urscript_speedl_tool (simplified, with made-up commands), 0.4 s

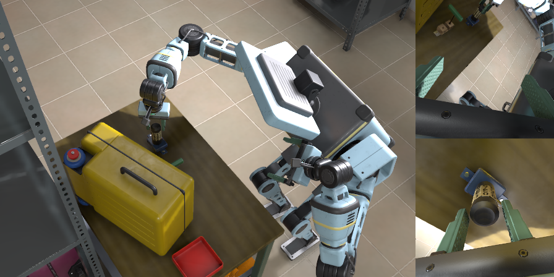R -143 1513 1123, 1 100 -1, -100 1 5, 47. L 267 1254 821, -60 55 58, 40 -42 81, 110. Base. Camera 1630, 3 82 58, 100 -4 0

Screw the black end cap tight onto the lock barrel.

right: speedl(in_tool([-0.001, 0.000, 0.000, 0.00, 0.00, -1.37]), a=5)
right: rq_move(146)
left: speedl(in_tool([0.000, 0.000, 0.000, 0.00, 0.00, 0.00]), a=5)
left: rq_move(0)
set_base([0.000, 0.000, 0.000])
